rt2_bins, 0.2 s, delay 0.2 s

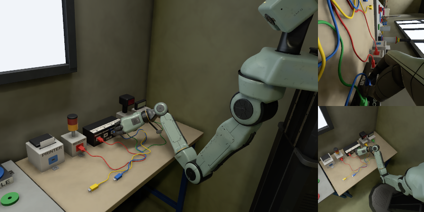R 632 -253 50, 73 -29 -62, 44 89 10, 4, tips 17 40 148, 22 72 150, 8 54 76, -14 52 67. Base. Camera 283 722 666, 14 -91 -40, -98 -19 10

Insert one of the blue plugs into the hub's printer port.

0 129 126 128 125 125 134 255 128 130 127 128 126 127 128 128 128 128 128 128 128 128 128
